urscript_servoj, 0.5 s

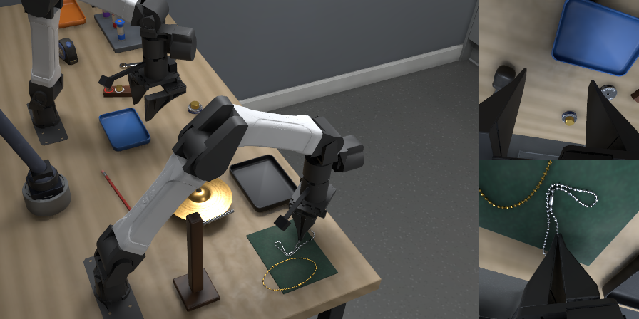R joints -2 41 72 66 90 -39, 469 -339 15, 0 0 -100, -61 79 0, 1. L joints 36 9 98 74 90 40, 268 112 108, -1 0 -100, -7 100 0, 75. Camera -54 -1042 986, 35 67 -66, 90 -43 3
servoj([-0.0290, 0.7232, 1.2609, 1.1546, 1.5674, -0.6890]) # right
rq_move(250) # right
servoj([0.6298, 0.1608, 1.7047, 1.2837, 1.5673, 0.7042]) # left
rq_move(0) # left

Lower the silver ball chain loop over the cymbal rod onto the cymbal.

servoj([-0.0835, 0.5739, 1.3559, 1.2012, 1.5674, -0.7334]) # right
rq_move(255) # right
